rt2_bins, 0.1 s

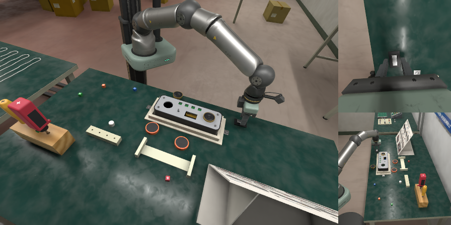R 756 143 30, 10 9 -99, 65 -76 0, 36. Base. Camera 933 -393 550, -53 38 -76, 52 85 6

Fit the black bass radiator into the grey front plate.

0 128 128 125 128 128 127 171 128 128 128
